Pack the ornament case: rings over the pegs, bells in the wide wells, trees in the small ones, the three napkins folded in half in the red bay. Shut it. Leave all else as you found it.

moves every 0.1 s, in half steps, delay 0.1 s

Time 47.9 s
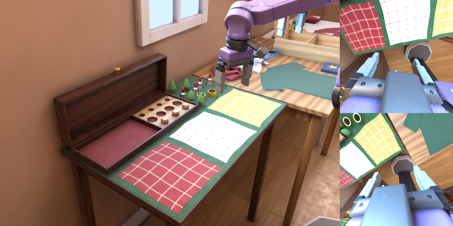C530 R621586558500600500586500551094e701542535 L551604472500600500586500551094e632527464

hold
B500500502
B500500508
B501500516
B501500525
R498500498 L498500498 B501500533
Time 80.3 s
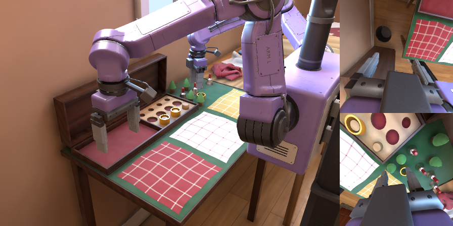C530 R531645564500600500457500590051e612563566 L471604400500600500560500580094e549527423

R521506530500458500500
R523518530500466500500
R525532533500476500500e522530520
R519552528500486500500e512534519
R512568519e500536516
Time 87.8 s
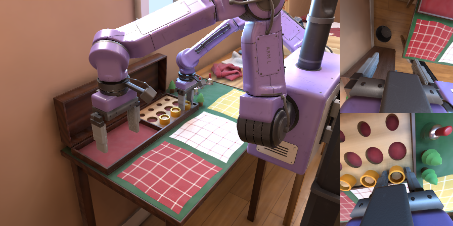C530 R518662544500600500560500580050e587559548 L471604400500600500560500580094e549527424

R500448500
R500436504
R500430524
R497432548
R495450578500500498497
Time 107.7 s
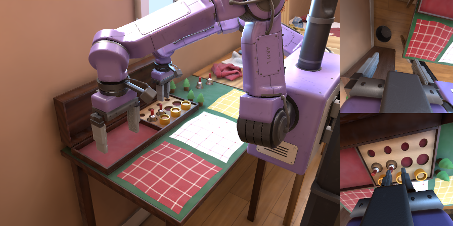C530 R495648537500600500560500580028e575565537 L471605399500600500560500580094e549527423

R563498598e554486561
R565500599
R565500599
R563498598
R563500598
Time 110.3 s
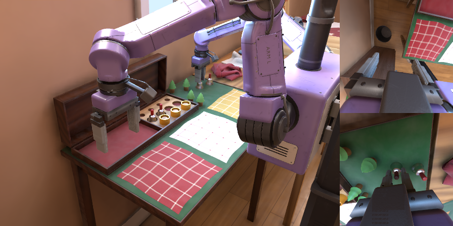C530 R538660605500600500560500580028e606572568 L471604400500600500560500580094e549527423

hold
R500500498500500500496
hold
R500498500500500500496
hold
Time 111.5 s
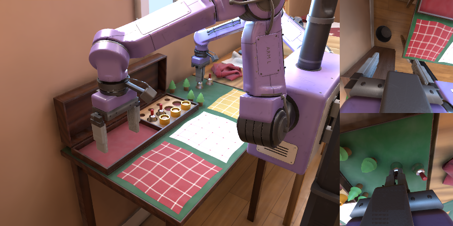C530 R538660605500600500560500580012e606572568 L471604400500600500560500580094e549527423

R500486500
R500470500
R500448500
R500434498
R497420492e517470492
R490416481
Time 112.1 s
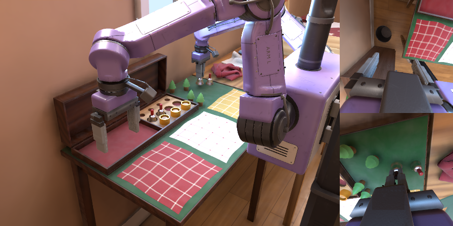C530 R538651605500600500560500580012e608567566 L471604400500600500560500580094e549527424

R472430457
R456456432
R444480410
R441492402
R439498402e462486472
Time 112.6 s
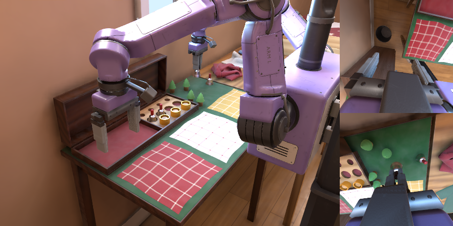C530 R532640595500600500560500580012e606561562 L471604400500600500560500580094e549527424

R441498402
R441500402
R439500402
R439500402
R439500402
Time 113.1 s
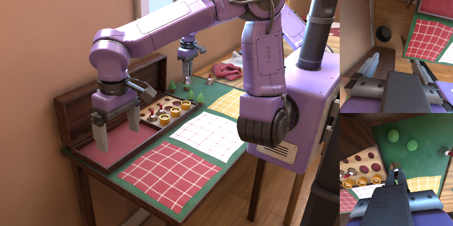C530 R519640574500600500560500580012e597558555 L471604400500600500560500580094e549527424

R441500404e451502461
R443500406
R446502410
R449506419
R460522434
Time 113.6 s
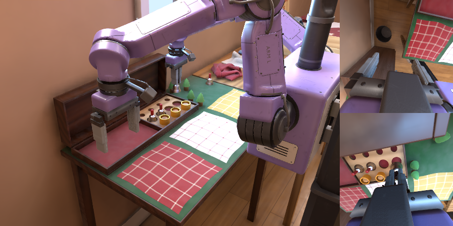C530 R507640553501600500560499580012e586558546 L471604400500600500560500580094e549527424

R469538451
R483550470
R491552487
R498548496
R500540500
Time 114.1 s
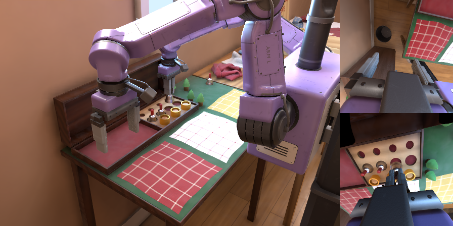C530 R500647543501600500560500580012e579562541 L471604400500600500560500580094e549527424

R500530500
R500522500e497514508
R500514500
hold
hold
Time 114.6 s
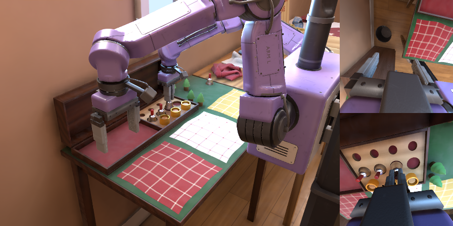C530 R500654543500600500560500580012e577566542 L471604400500600500560500580094e549527424

hold
R500504500
R500508500
R500514500
R500514500
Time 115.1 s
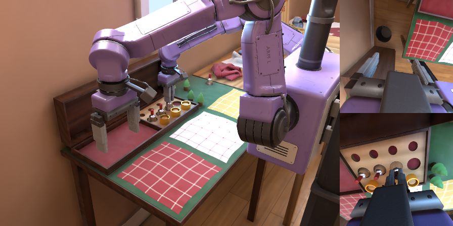C530 R500655543500600500560500580012e577566542 L471604400500600500560500580094e549527424

R502516500
R502514498
hold
hold
R500502500
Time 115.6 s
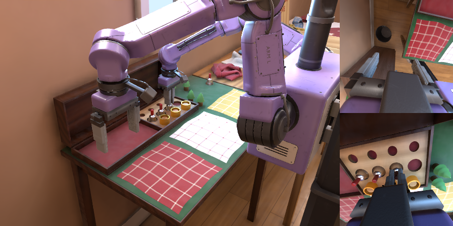C530 R501658543500600500560500580012e576567542 L471604400500600500560500580094e549527424

hold
hold
R500502500500500500516
hold
hold
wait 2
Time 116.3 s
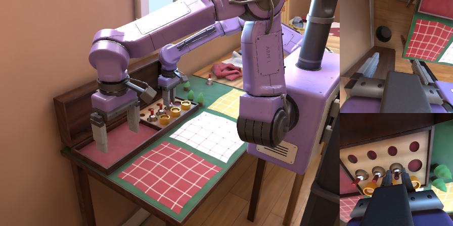C530 R501658543500600500560500580028e576567542 L471604400500600500560500580094e549527424

hold
R500484500
R500468502
R505448507
R512440517
R530450541
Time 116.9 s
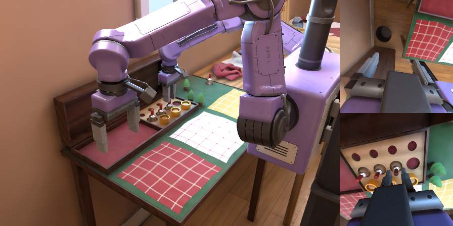C530 R501652543500600500560500580028e578565541 L471604400500600500560500580094e549527424

R548470567
R562488586e558484550
R567496595e561490554
R569498597e561494552
R571500597e560496548
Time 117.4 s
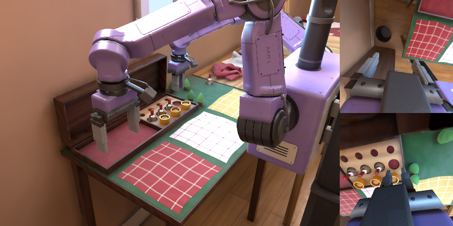C530 R513647561500600500560500580028e590560551 L471604400500600500560500580094e549527423

R569500597
R571500597
R569500597
R571500597
R571500597e555514535
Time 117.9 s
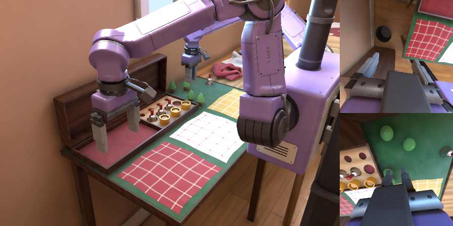C530 R527647580500600500560500580028e600560558 L471604400500600500560500580094e549527423

R569500597e555516533
R569500597e551520533
R569500597
R566500593
R562502586
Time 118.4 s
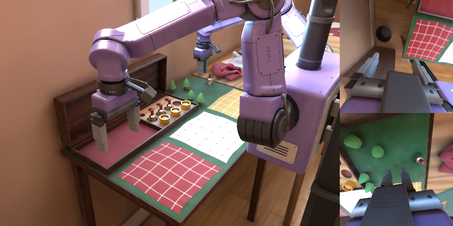C530 R541647601500600500560500580028e611563566 L471604400500600500560500580094e549527423

R555508576
R548518565
R534532545
R519544528
R509550513
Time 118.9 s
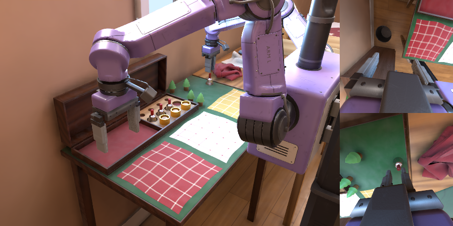C530 R552651615500600500560500580028e616568569 L471604400500600500560500580094e549527423

R503546506e497524508
R502538500
R500526500
R500516498
R498506500
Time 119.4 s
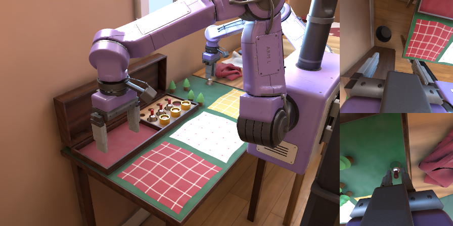C530 R552659617500600500560500580028e615572571 L471604400500600500560500580094e549527424

hold
hold
hold
R500500500500500500496
hold
hold
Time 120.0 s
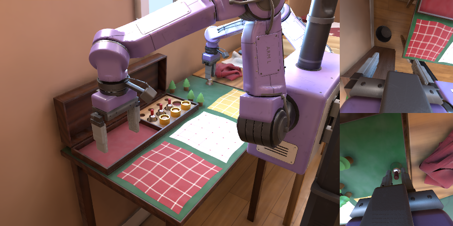C530 R552660617500600500560500580024e615573571 L471604400500600500560500580094e549527424

R500500500500500500496
hold
R500500500500500500496
hold
R500498500500500500496
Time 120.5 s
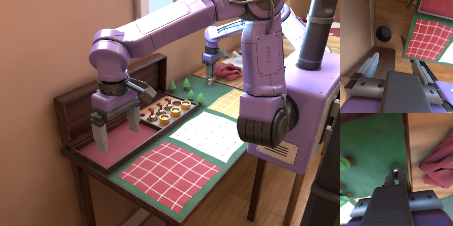C530 R552660617500600500560500580016e615573571 L471604400500600500560500580094e549527424

hold
R500498500500500500497
hold
hold
R500500498500500500497
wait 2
R502500500
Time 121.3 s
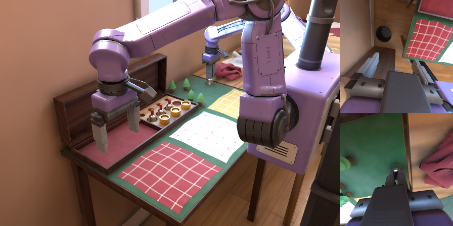C530 R552660616500600500560500580012e615572571 L471604400500600500560500580094e549527424

hold
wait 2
R500484500
R500468500
R500448500
R498434498
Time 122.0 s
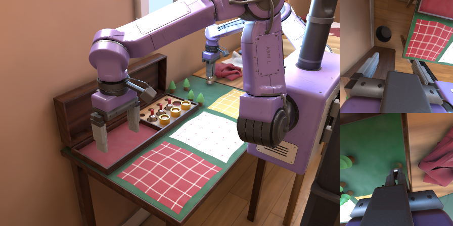C530 R552655617500600500560500580012e616570571 L471604400500600500560500580094e549527424

R493418491
R486414479e509464485
R468432455e502466482
R453458429
R438480412500500500500
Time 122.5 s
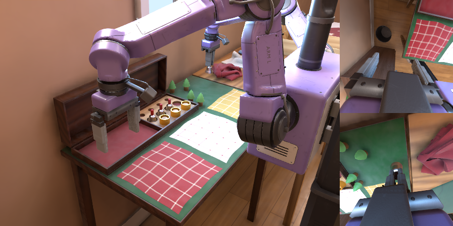C530 R548640610500600500560500580012e616563567 L471604400500600500560500580094e549527424

R433492405
R433498403
R433500403e458484476
R435500403
R433500403
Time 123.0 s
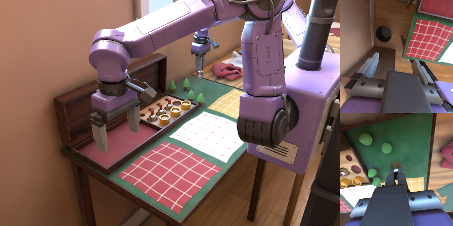C530 R535639591500600500560500580012e610559562 L471604400500600500560500580094e549527424

R433500405
R433500403
R435500405e449496465
R436500408e449500465
R438502412e449504465
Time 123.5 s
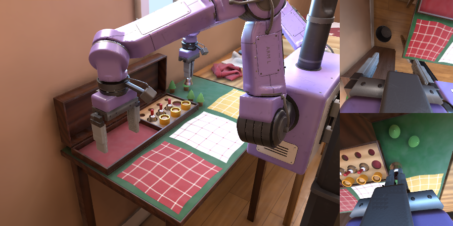C530 R519640569500600500560500580012e597556554 L471604400500600500560500580094e549527424

R443506418e451504465
R454520431
R465536446
R477548470
R489552487
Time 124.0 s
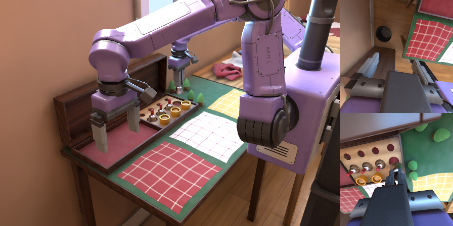C530 R510645555500600500560499580012e587558548 L471604399500600500560500580094e549527424

R496548498
R500542498
R500532498
R500524500
R500514500
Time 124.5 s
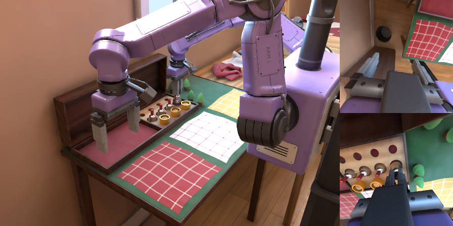C530 R509653554500600500560500580012e585562548 L471604400500600500560500580094e549527424

hold
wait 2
R502504500
R500510500
R500514500
R500516502
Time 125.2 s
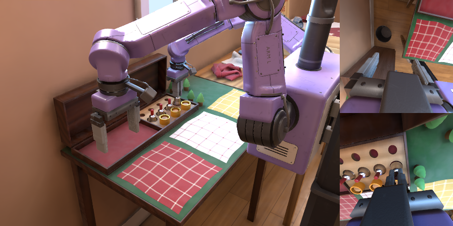C530 R509655554500600500560500580012e584563548 L471604400500600500560500580094e549527424

R502516502
R502514500
hold
hold
hold
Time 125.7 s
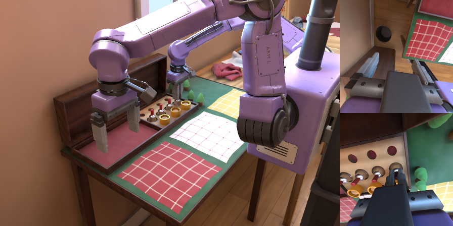C530 R509658555500600500560500580012e584564548 L471604400500600500560500580094e549527424

R500500500500500500518
hold
hold
hold
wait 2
R500484500500500500510
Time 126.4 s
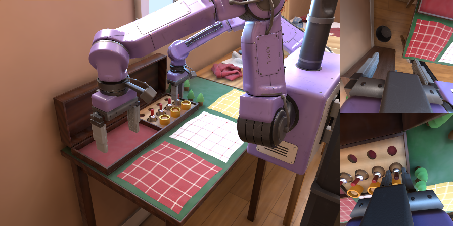C530 R509658555500600500560500580030e583564548 L471604400500600500560500580094e549527424

R500468500
R506448501e522476504
R518440502502500502500
R538450506507500511500
R559470510514500519500
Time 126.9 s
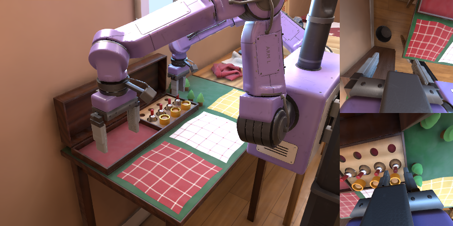C530 R512649555498600502560500580040e589558549 L471604400500600500560500580094e549527424

R579486514520500526500
R589494515523500530500
R585498512523500528500
R573502509520500526500e565442468
R558516506512500517500e537464471
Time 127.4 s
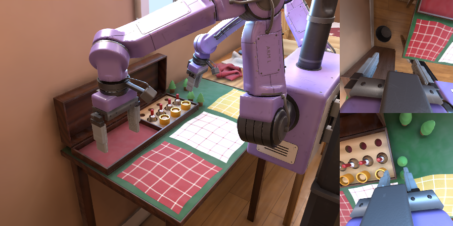C530 R529647558477596517560500580040e607542545 L471604400500600500560500580094e549527423

R544532502507500511500e512482479
R526544502
R512546501
R504540500
R502534500
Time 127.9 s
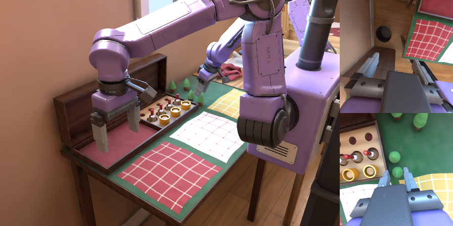C530 R534655559473594520560500580040e605540542 L471604400500600500560500580094e549527424

R500526500
R500522500
R500518500
R500516500
hold
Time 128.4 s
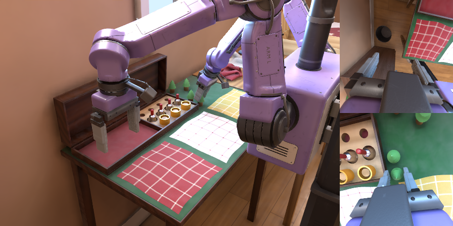C530 R535659559473594520560500580040e601542541 L471604400500600500560500580094e549527424

hold
hold
R500500500
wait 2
R500500500500500500497
hold
R500500500500500500497
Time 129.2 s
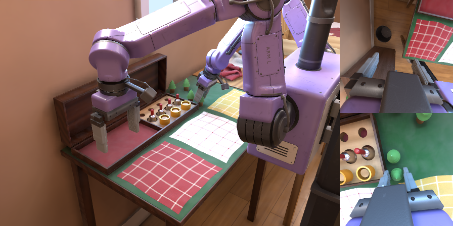C530 R534660559473594520560500580037e600542540 L471604400500600500560500580094e549527424

hold
R500500500500500500497
hold
R500502500500500500497
hold
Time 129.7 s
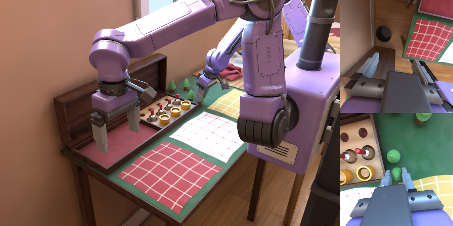C530 R535660558473594521560500580031e600542540 L471604399500600500560500580094e549527424

R500504500500500500497
hold
R500504500500500500497
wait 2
R500500500
R500496500
R500492500
R500488500500500500497
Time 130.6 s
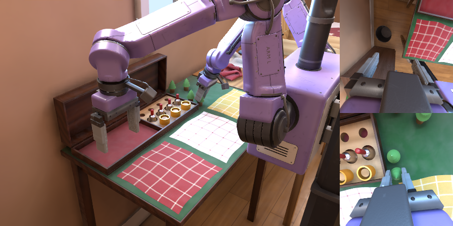C530 R534660559473594521560500580029e601542540 L471604400500600500560500580094e549527424

R500488500
R500488500
R500492500500500500497
hold
hold
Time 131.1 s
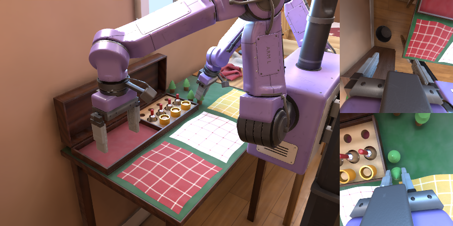C530 R534657558473594521560500580029e602541540 L471604400500600500560500580094e549527424

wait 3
R500486500
R500472500
R500454500
R500442500e549488515
R492430495e551488513
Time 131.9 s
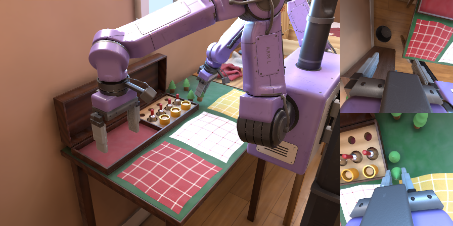C530 R534651558473594521560500580029e608539542 L471604400500600500560500580094e549527424

R481428490
R456444480
R433466469498500498500
R417488462
R412496457
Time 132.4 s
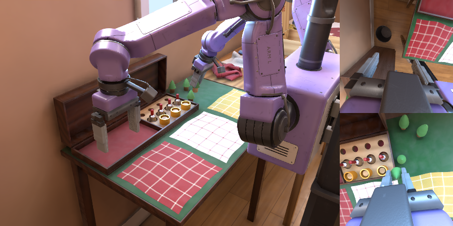C530 R525640554474594520560500580029e607539541 L471604400500600500560500580094e549527424

R412500457e429526485
R412500457498500500500e431530485
R412500457e431534483
R412500457
R412500457498498500500
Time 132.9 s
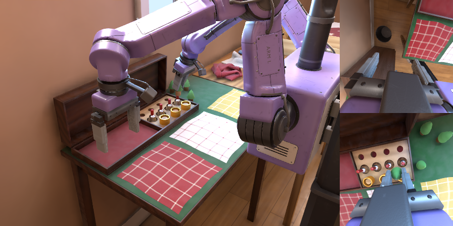C530 R506640545475595519561500580029e592545537 L471604400500600500560500580094e549527424

R412500457
R412500457498500498500
R412500457
R413500460
R415500460
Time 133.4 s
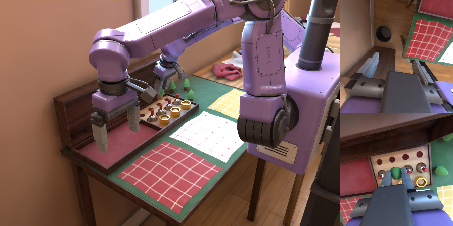C530 R488641537476595518560500580029e580554532 L471604400500600500560500580094e549527424

R421502462500500500500
R429508467498500500500
R446524475
R462538482
R479548492e480544494
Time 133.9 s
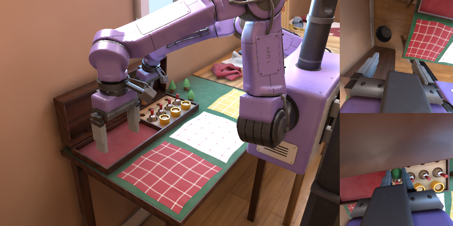C530 R473644529477596517561500580029e567570523 L471604400500600500560500580094e549527424

R490548497e488532499
R498542500e494522503
R500536500e496516502
R502526500e496512504
R500520500
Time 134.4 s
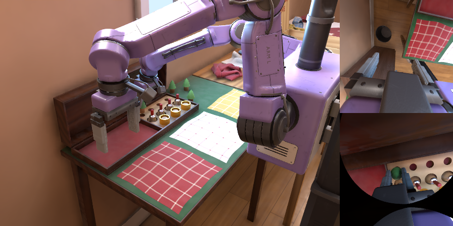C530 R471653528477596517560500580029e565576523 L471604400500600500560500580094e549527424

R500512500
hold
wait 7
R502506500
R502510500
R500516500
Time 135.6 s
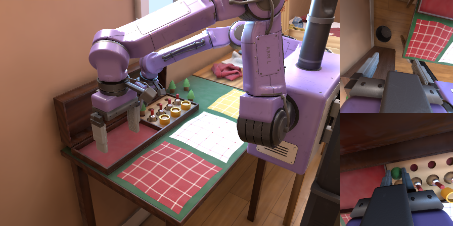C530 R471655528477596517560500580029e564577523 L471604400500600500560500580094e549527424

R500516500
R500516500
R500516500
hold
hold
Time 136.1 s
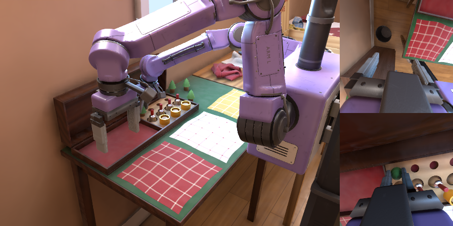C530 R471658528477596517560500580029e564578523 L471604400500600500560500580094e549527424

hold
R500502500500500500511
hold
hold
hold
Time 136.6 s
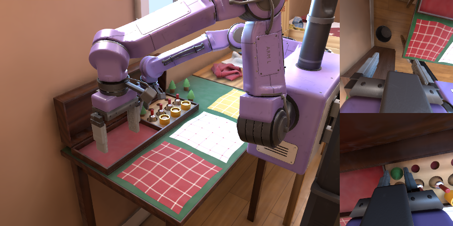C530 R471659528477596517560500580040e564579523 L471604400500600500560500580094e549527424

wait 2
R502486500
R504470498
R506450499
R512438499
R531440515
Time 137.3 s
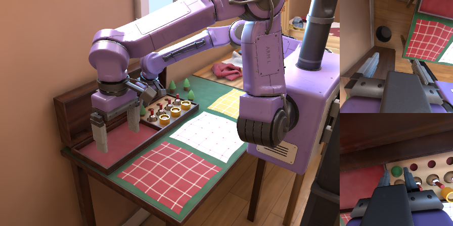C530 R472652528476596518560500580040e565574523 L471604400500600500560500580094e549527424

R553454533502500500500
R573472551
R586488562502500502500e563426552
R592496567e569436555
R594500567e569444553
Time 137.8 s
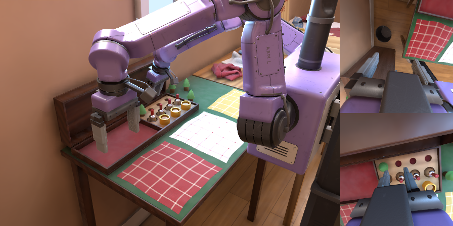C530 R487645539475595519560500580040e577558532 L471604400500600500560500580094e549527423

R594500567502500500500e570450545
R594500567502500500500
R594500569502500500500
R592500567
R588500565502500502500
